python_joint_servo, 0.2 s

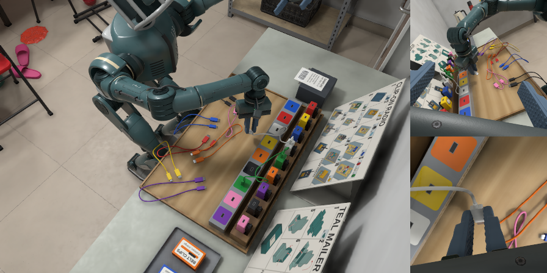R joints 113 14 -106 72 -79 95 99, 548 -94 76, 13 -22 -97, -71 -70 6, 15. L joints 110 58 -86 61 -11 96 -105, 477 287 305, -8 -98 -19, -77 18 -61, 110. Torso joints 204. Base. Camera 774 -768 1081, -29 47 -84, 85 53 0
right.servo_j([1.980, 0.236, -1.842, 1.249, -1.372, 1.650, 1.735])
right.gripper.move(0.015)
left.servo_j([1.926, 1.019, -1.496, 1.061, -0.187, 1.679, -1.835])
left.gripper.move(0.110)
torso.move(0.204)
base.move(0.000, 0.000, 0.000)

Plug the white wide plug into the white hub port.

right.servo_j([2.028, 0.208, -1.886, 1.389, -1.532, 1.572, 1.720])
right.gripper.move(0.000)
